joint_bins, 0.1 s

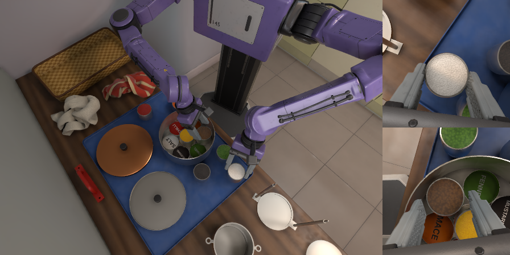R joints 79 18 94 90 67 81 -52, 466 89 76, -6 40 -91, 99 15 0, 63. L joints 132 50 28 119 56 53 65, 527 273 71, 45 6 -89, 13 -99 0, 59. Torso joints 690. Base. Camera 788 258 774, -39 -26 -88, -55 84 0

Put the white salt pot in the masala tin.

128 139 130 139 124 127 142 170 130 123 136 128 138 129 119 125 128 128 128 128
